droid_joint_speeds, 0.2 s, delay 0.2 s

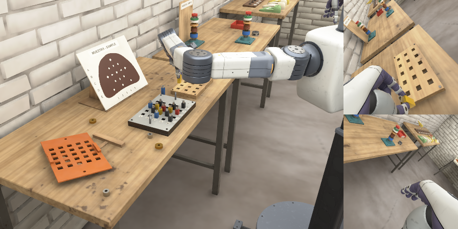R joints 118 74 -72 128 -94 114 -106, 398 -340 328, 0 0 -100, 88 -48 0, 96, tips 15 -12 123, 21 106 124, 4 106 125, -13 107 122, -28 104 102. L joints 100 78 -100 91 115 -59 -40, 539 413 121, 1 0 -100, -68 73 -1, 3, tips 15 -34 124, 16 -58 126, 7 -45 63, -10 -43 56, -22 -42 51. Torso joints 655. Base. Camera -732 1107 726, 77 -40 -49, -46 -89 0

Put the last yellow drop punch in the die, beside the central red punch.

[0.00, -0.01, 0.00, 0.00, 0.00, 0.00, 0.00, 0.00, 0.000, 0.000, 0.000, 0.000, 0.000, 0.000, 0.000, 0.000, 0.000, 0.000, 0.000, 0.000, 0.000, 0.000, 0.000, -0.10, 0.40, 0.07, -0.11, 0.16, -0.28, -0.61, 1.00, 0.000, 0.000, 0.000, 0.000, 0.000, 0.000, 0.000, 0.000, 0.000, 0.000, 0.000, 0.000, 0.000, 0.000, 0.000, 0.000, 0.000, 0.000, 0.00]
